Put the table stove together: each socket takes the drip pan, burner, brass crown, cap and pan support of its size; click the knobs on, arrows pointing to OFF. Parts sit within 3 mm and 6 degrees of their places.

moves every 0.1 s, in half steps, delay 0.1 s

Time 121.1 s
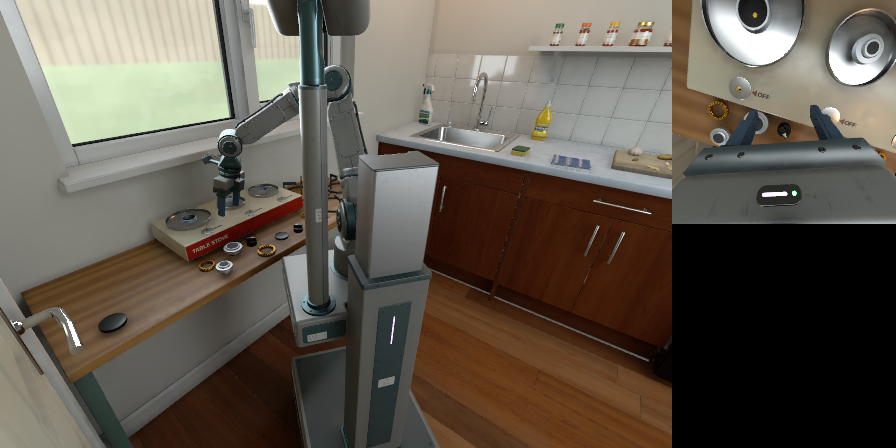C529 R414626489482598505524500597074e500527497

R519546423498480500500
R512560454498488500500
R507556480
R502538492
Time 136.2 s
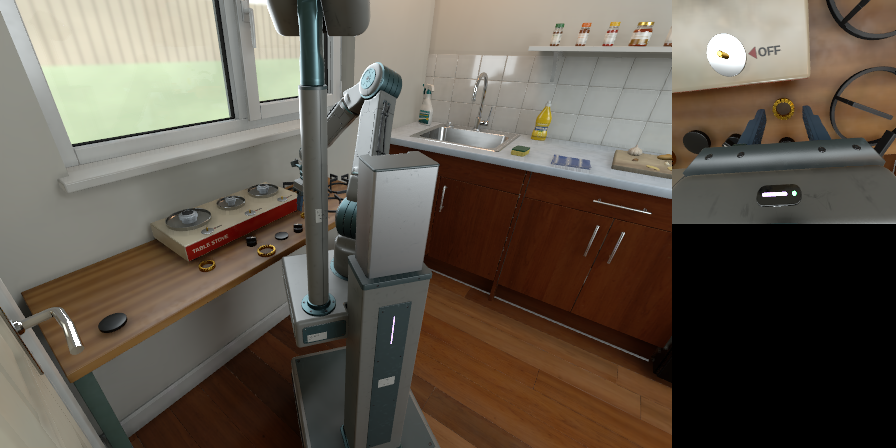C529 R472646539487598511565500576052e531527498

R500534498
R500526500e491510522
R500518500e495508514
Re498504506
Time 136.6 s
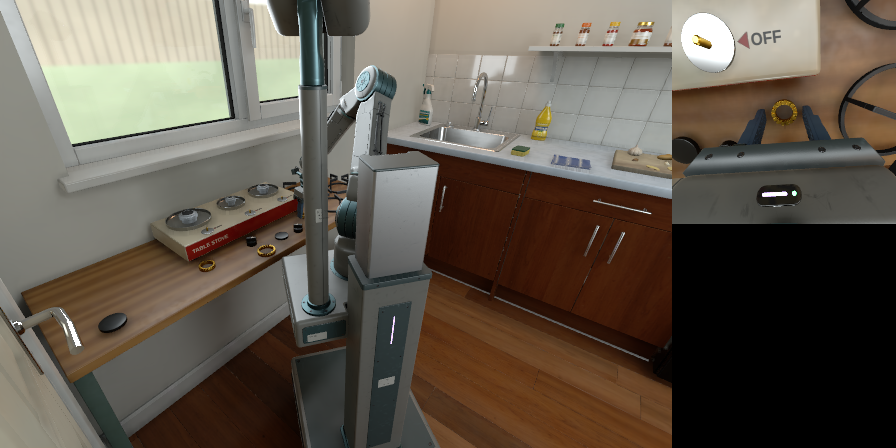C529 R472652539486598511565500576052e529529502

hold
hold
R500500500500500500476
hold
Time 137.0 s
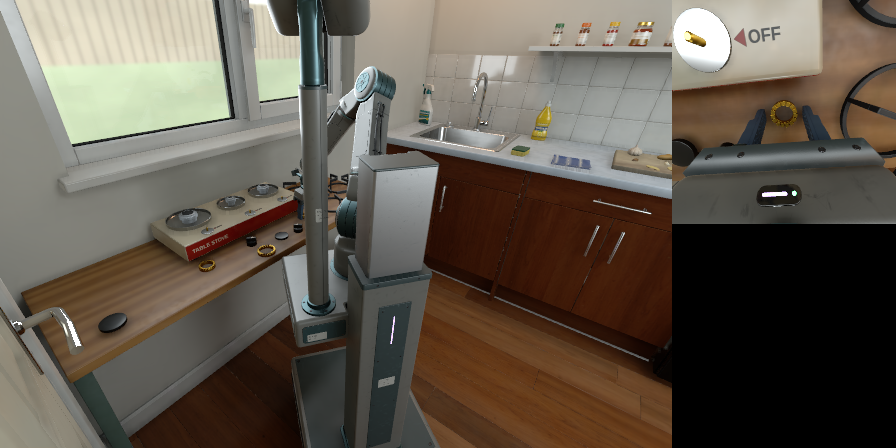C529 R472653539486598511565500576052e529529502

hold
hold
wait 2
R500480500
R496454500
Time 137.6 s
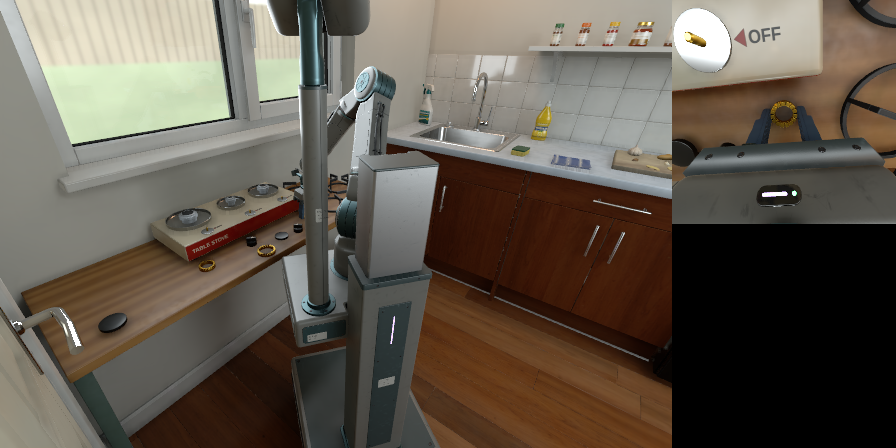C529 R472653539486598511565500576037e530529501

R486420499
R472398497e514472443
R448398494e496476454
R422414491500502500500e475486479
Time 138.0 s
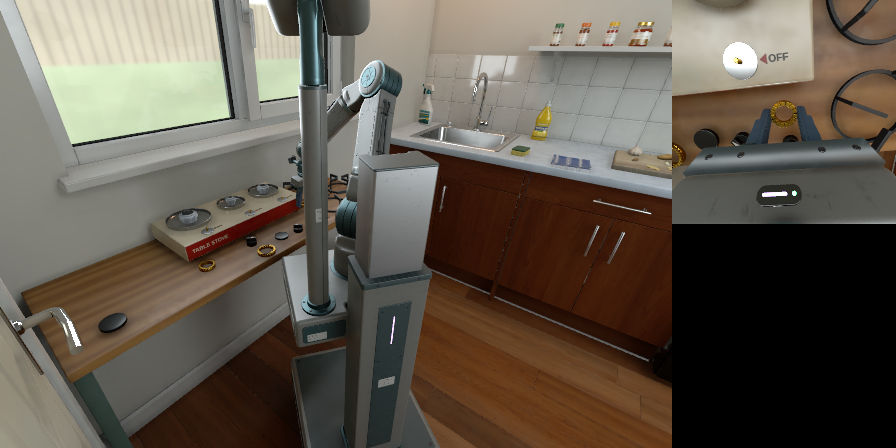C529 R468635538487598511565500576037e531523490

R394444488e453500512
R380470485e439512536
R374484485e430520547
R374488485500502502500e426526549
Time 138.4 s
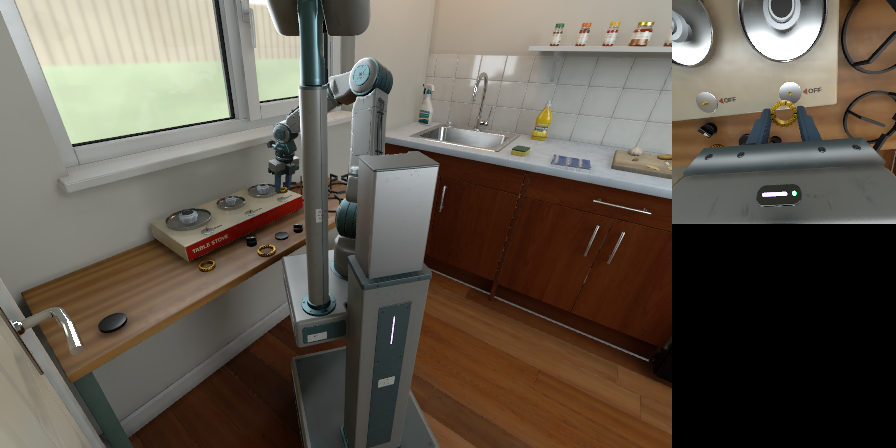C529 R445624536487599512566500575037e519525496

R374490485
R374490485500502500500
R382490487500502500500
R394492488
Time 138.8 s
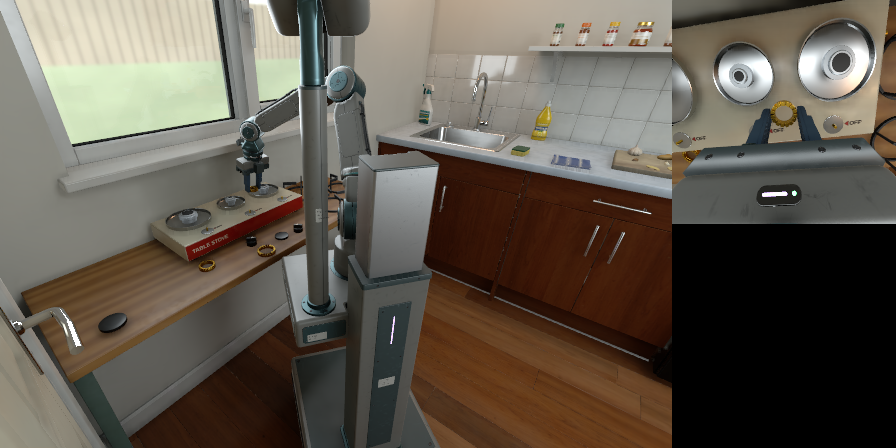C529 R417621533488599511567500574037e500532505

R424496491e445530520
R452498494
R480498497
R494498498
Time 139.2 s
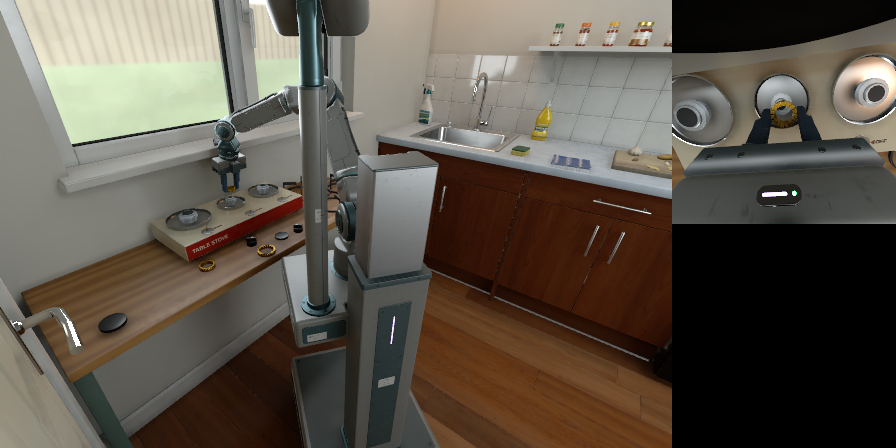C529 R402621531487598512567500574037e492537508

hold
R502500502500502500500
hold
hold
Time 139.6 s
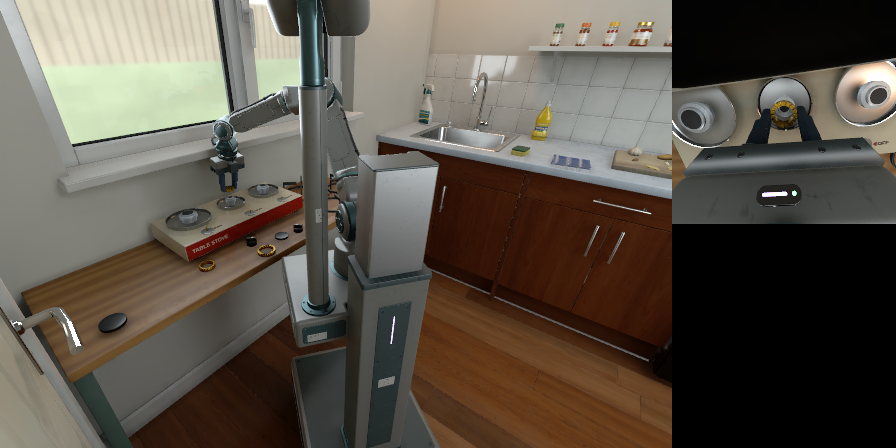C529 R402621531487598512568500574037e492537507

R500510498
R500522498500500502500
R500528500
R502524500
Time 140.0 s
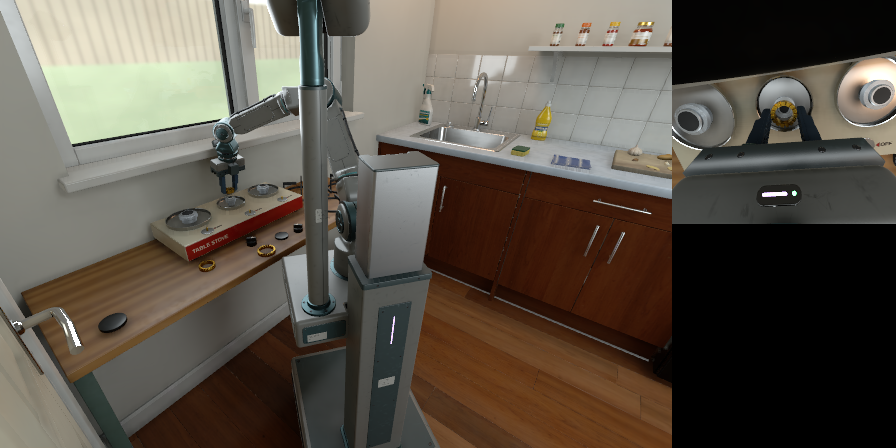C529 R402624531486598512568501574037e491537508

R500520500
R500516500
R500512500
R500508498500500500513
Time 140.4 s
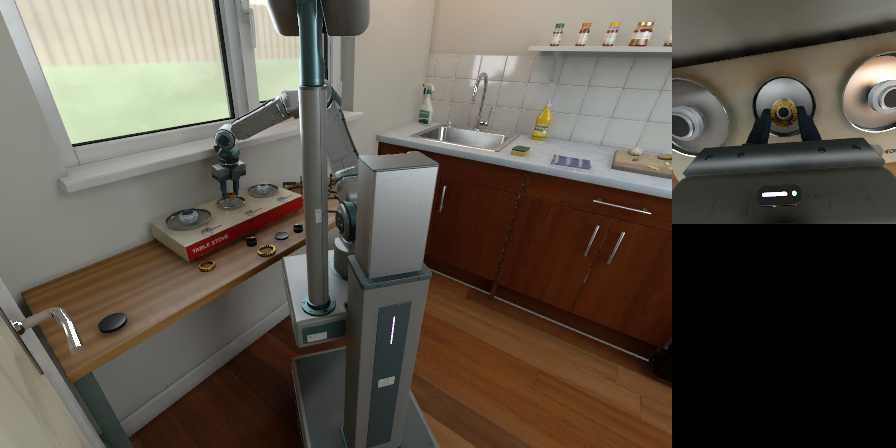C529 R403628531486598512568501574037e490538509

hold
hold
hold
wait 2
R502484498
